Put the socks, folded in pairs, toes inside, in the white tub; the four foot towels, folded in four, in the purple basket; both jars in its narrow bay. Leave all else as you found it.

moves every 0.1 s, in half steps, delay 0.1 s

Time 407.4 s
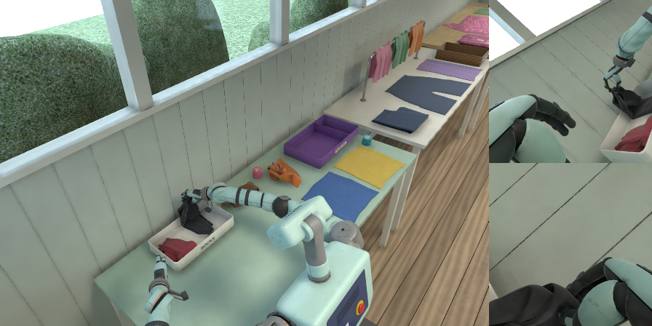C536 R419783563451585520421447531003t511535602i517550604m504552605e529758523 L415765454486579560519562424052t513493605i518428605m503428605e438741339

R518510489
R518512489
R520510489
R522512488
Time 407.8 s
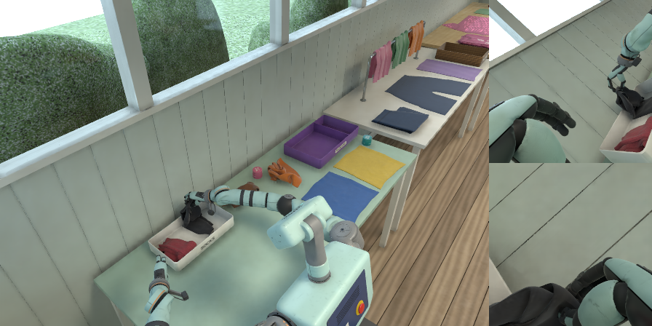C536 R423786561451585520421447531003t511535602i517550604m504552605e534761527 L415765455486579560519562424052t513493605i518428605m503428605e438741339

R521512486498498499500
R524512488497500497500
R523512486499500496500
R523514486499500496500
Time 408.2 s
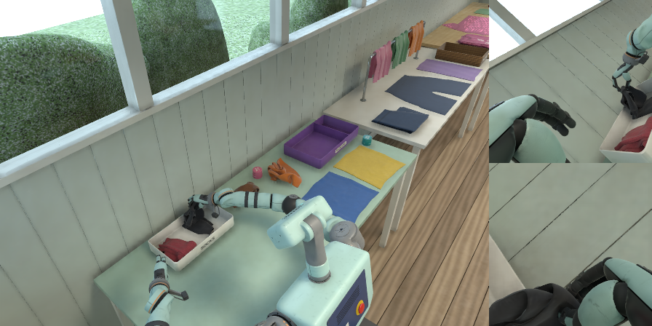C536 R427788559452586519420449531003t511535602i517550604m504552605e540764530 L415764455486579560519562424052t513493605i518428605m503428605e438741339

R523514486497500497500
R522514488497500495500
R522514488498498492500
R521516486498498492500
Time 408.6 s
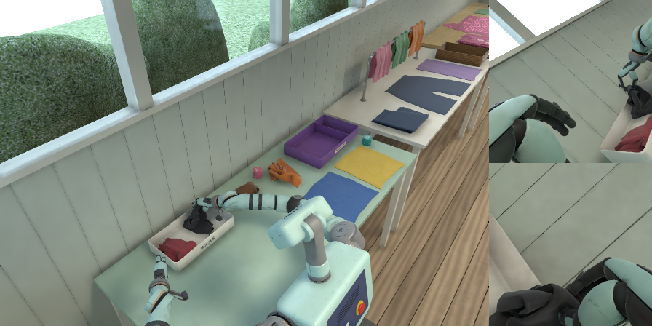C536 R432791556455588518419452532003t511535602i517550604m504552605e544766532 L415765455486579560519562424052t513493605i518428605m503428605e438741339

R519514487496500491500
R519514487496500491500
R520514489496500491500
R520514489495500489500
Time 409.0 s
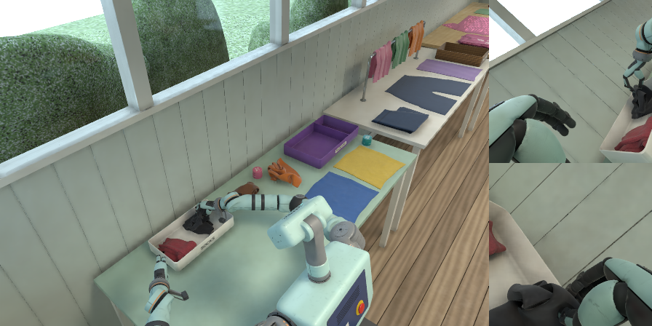C536 R437795553461591516415458533003t511535602i517550604m504552605e547767533 L415764455486579560519562424052t513493605i518428605m503428605e438741339

R520514489495500489500
R518514489495500487500
R518514489494500485500
R518514489494500485500
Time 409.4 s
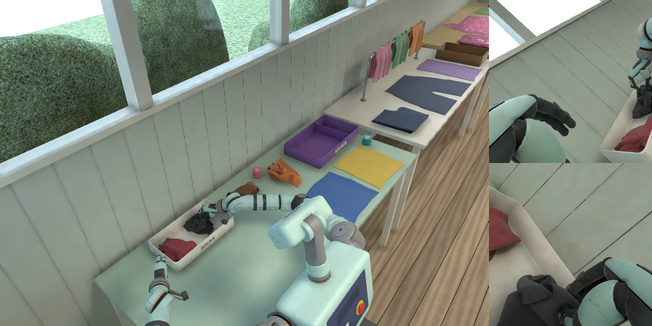C536 R441798551469594512412467534003t511535602i517550604m504552605e549766534 L415764455486579560519562424052t513493605i518428605m503428605e438741339

R516512490494500485500e496486501
R513510493495500487500e494484500
R511510495495500487500e491490498
R509510496496500486500
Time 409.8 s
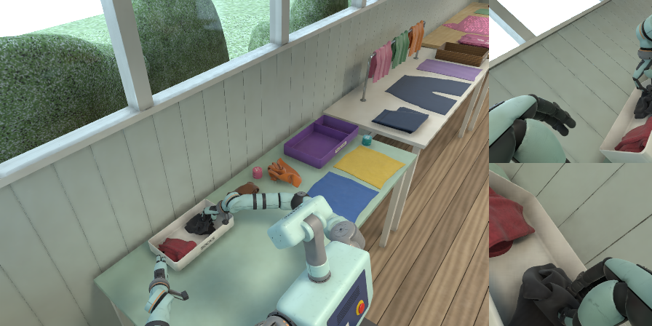C536 R444801548480598508409478536003t511535602i517550604m504552605e548764535 L415764455486579560519562424052t513493605i518428605m503428605e438741339

R507510496497500488500
R507508494495500489500m500494498
R505508497495500489500
R503508497496500491500
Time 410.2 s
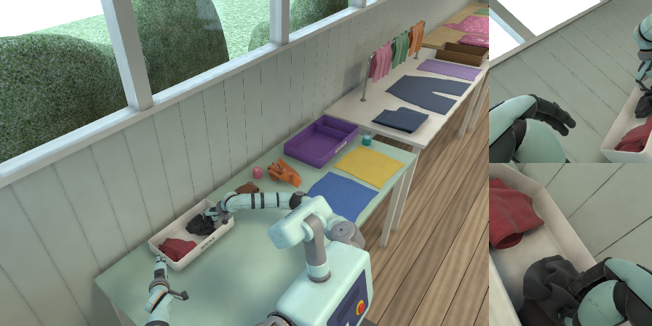C536 R446804547489599505408488536003t511535602i517550604m504552605e546763534 L415765455486579560519562424052t513493605i518428605m503428605e438741339

R503504497498500494500
R502500499
hold
hold
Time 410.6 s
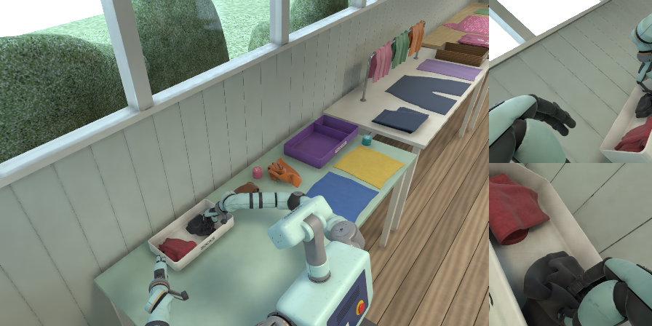C536 R446805547494600503407493536003t511535602i517550604m503551605e545762533 L415765455486579560519562424052t513493605i518428605m503428605e438741339

R502502499499500498500
R502504499
R502504499499500498500t503508497i500493498m500496498
R502504499499500496500t502498501i500499500m500500499
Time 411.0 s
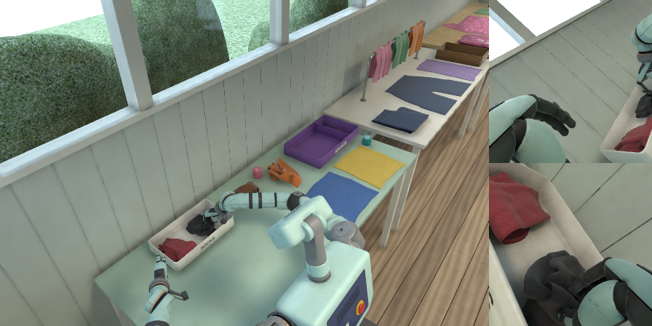C536 R446805547495600503407494536003t511535602i517550604m503551605e544762533 L415765455486579560519562424052t513493605i518428605m503428605e438741339

Rt502491502i500503501m500502500
R502500499498500499500t502491502i500504501
R502500499t501489501i500507501m500505501
R502498499499500498500t500495500i500503500m500502500
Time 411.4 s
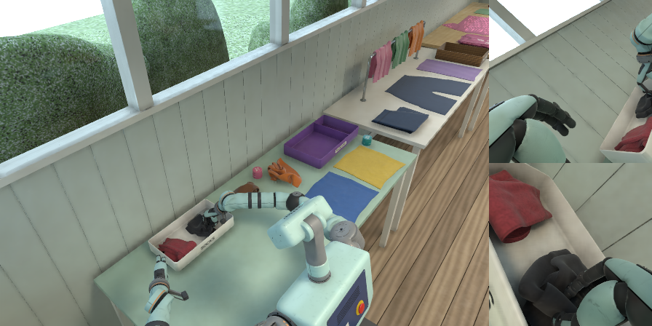C536 R446806547497600501407497536014t513526605i518553605m503553605e543762532 L415765455486579560519562424052t513493605i518428605m503428605e438741339

Rt500495500i500504500m500504500
R502496499499500498500t500499500i500501500m500502500
R502494499t500497500i500504500m500504500
R502492499t500498500i500502500
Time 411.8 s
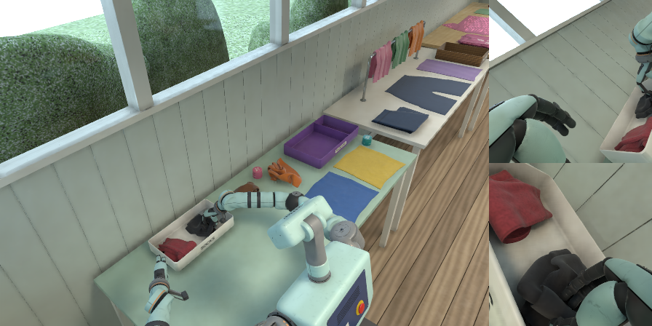C536 R446805547498600501407498536023t513521605i518557605m503557605e543762532 L415765455486579560519562424052t513493605i518428605m503428605e438741339

R502486499t500496500i500504500m500504500
R504476499t500498500i500502500m500502500
R504466499t500497500i500503500m500503500
R501460498501500502500
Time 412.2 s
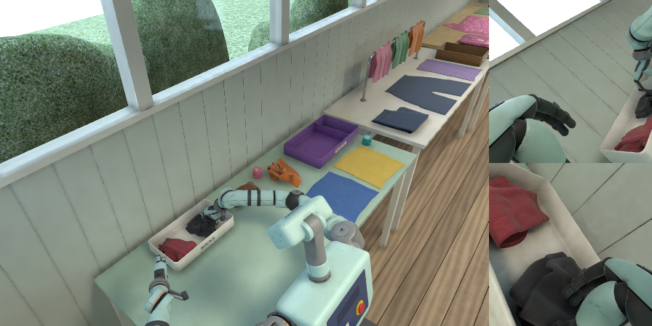C536 R447801547498600501407498536029t512518605i518560605m503561605e543760533 L415765455486579560519562424052t513493605i518428605m503428605e438741339

R501458498t500497500i500503500m500502500
R502456499501500502500m500502500
R506456498501502502500t500498500i500502500
R509460496501502504500t500498500i500502500m500502500
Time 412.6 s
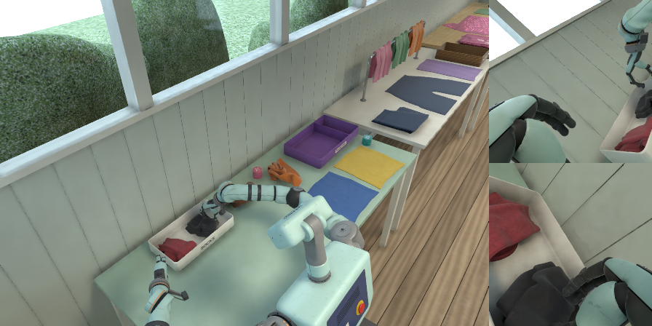C536 R447792547497600501407497537035t512516605i518563605m503563605e543756534 L415765455486579560519562424052t513493605i518428605m503428605e438741339

R514460492503504503500
R520458489503506503500t500498500i500502500m500502500
R523458486501506504500
R528458482501508504500t500498500i500502500m500502500
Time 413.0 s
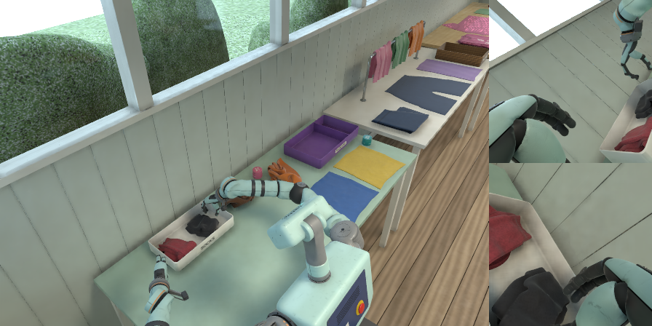C536 R450782545494600504409493540039t512514605i518565605m503565605e546752536 L415765455486579560519562424052t513493605i518428605m503428605e438741339

R532458479502512506500
R536458478502512506500t501498500i500502500m500502500e530470513
R540456477503512505500
R538458478503512505500
